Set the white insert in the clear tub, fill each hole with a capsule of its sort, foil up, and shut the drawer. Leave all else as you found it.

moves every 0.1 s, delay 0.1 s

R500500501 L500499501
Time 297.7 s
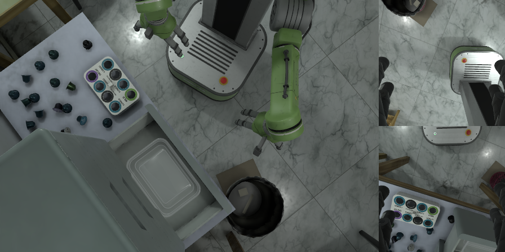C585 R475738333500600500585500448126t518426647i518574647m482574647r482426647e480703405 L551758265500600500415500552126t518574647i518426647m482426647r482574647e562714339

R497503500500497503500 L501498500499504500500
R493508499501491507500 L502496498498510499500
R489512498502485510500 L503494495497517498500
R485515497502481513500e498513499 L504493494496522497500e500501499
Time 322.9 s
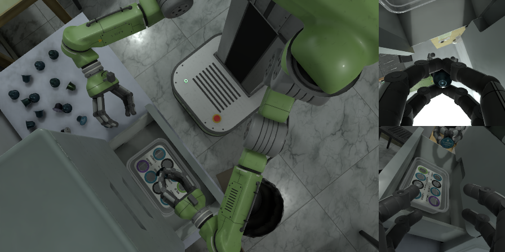C585 R443754275545533417435448444054t518465647i518535647m482535646r482465646e484733361 L475750233435530569425461446000t519506647i518494647m482495646r482507646e544717260

L471502547510504514500
L471502546509504513500
R500500501 L472503544509504513500
L476502539508503512500
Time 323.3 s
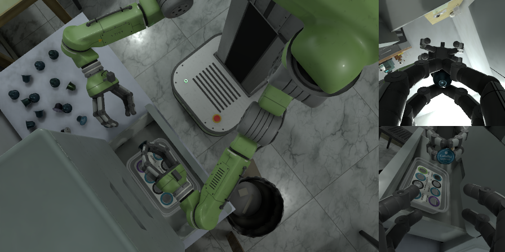C585 R443754275545533417435448444054t518465647i518535647m482535646r482465646e484733361 L462750253436508576430454445000t519506647i518494647m482495646r482507646e542723268

L483502529506502509500
L490501519503502505500
L496500509501501502500
Re499499500 Le502511503
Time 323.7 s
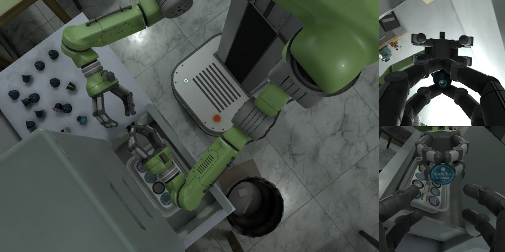C585 R442754275545533417435448444054t518465647i518535647m482535646r482465646e484733361 L453750265439492579434450444000t519506647i518494647m482495646r482507646e540733272

L501500501
hold
hold
R504499497 Lt500492496i500512494m500510495r500490495
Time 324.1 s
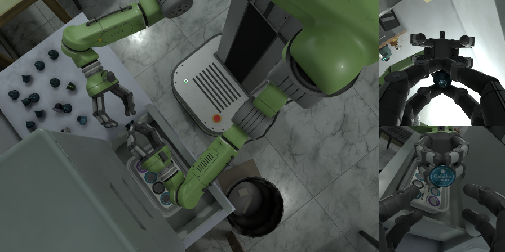C585 R443754275545533417435448444054t518465647i518535647m482535646r482465646e484733361 L453750266439492579434450444000t519506647i518494647m482495646r482507646e541736272

R507499493 Li500511495m500509496r500492496
R510499491 Lt500493497i500510496m500508497r500492497
R511499490 Li500509496r500493497
R509498491 Lt499494497m500507497
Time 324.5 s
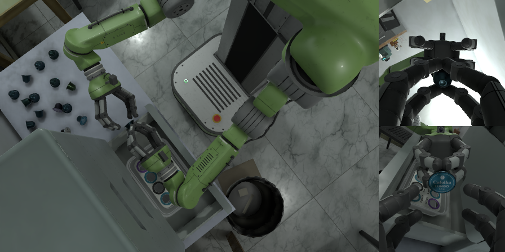C585 R445754272545533417435448444054t518465647i518535647m482535646r482465646e485733361 L453750266439492579434450444000t519506647i518494647m482495646r482507646e541736272

R507498493t500503500i500497500m500497500r500503500 Lr500493497
R504499496t500508500i500491500m500492500r500508500 Li500508496r500494497
R502500499t500512500i500488500m500488500r500512500 Lt500494498m500506497
Rt500512500i500487500m500488500r500512500
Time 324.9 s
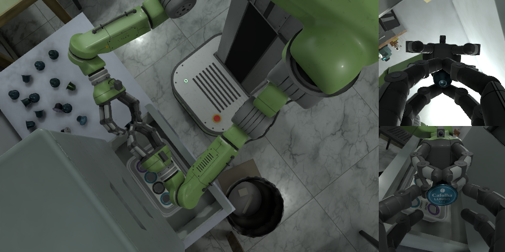C585 R448753269545533417435448444048t518468647i518532647m482532646r482468647e486733361 L453750266439492579434450444000t519506647i518494647m482495646r482508646e541736272

Rt500512500i500487500m500488500r500512500 Li500508497r500494498
Rt500502499i500496499m500497499r500503499
Rt500503498i500493497m500495498r500505498
hold
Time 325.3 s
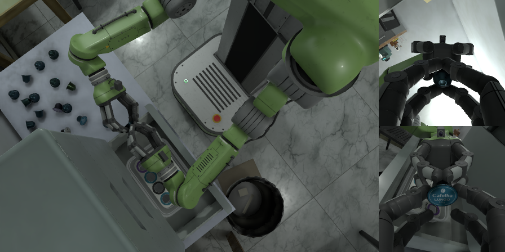C585 R448753269545533417435448444025t518480647i518521648m482519646r482481646e486733361 L453750266439492579434450444000t519506647i518494647m482495646r482508646e541736272

Rt500506499i500492498m500495499r500505499
R501499501i500493498
Rt500505499
Lt499499498i500504497m500502498r500498498
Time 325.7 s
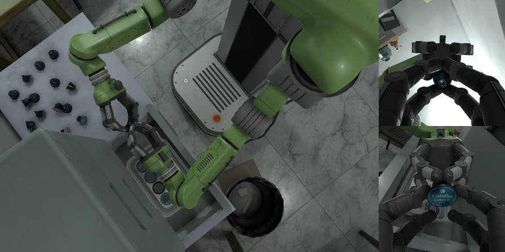C585 R448753269545533417435448444024t518481646i518520647m482515645r482485645e486733361 L453750266439492579434450444000t519505647i518493647m482495646r482508646e541736272

L502499500t499506499i500495499m500494500r500505500
Lt499511500i500490500m500488501r500509501
L501500500t500511500i500489500m500488501r500509501
hold
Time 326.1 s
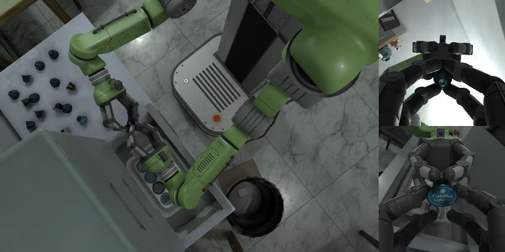C585 R448753269545533417435448444023t518481646i518520647m482514644r482486645e486733361 L453750266439492579434450444006t518511646i518490646m482490646r482512646e541736272

L501499500t500501500i500497500m500498500r500502500
R498500503 L504499496t500505500i500494500m500494500r500506500
R496501505501499502500 L509499491500499499500t500503500i500496500m500497500r500504500
R497503500503497506500 L516498482498498496500t500508500i500492500m500492500r500508500
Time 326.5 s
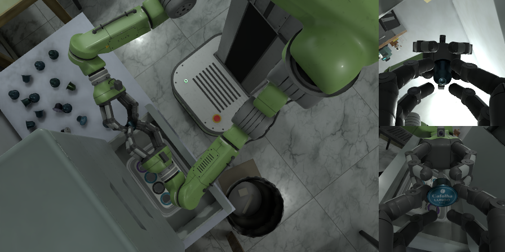C585 R448753269545533417435448444023t518481646i518520647m482514644r482486645e486733361 L454750265439492579434450444021t518519646i518482646m482482647r482518647e541736272

R500505494505495511500 L523498474495498493500t500511500i500488500m500488500r500512500
R503507489507494514500 L526499468493497489500t500515500i500484500m500484500r500516500
R505507485507494515500 L527500465491496487500t500517500i500483500m500482500r500518500
R507507484507494516500 L527500464490496485500t500517500i500482500m500482500r500518500
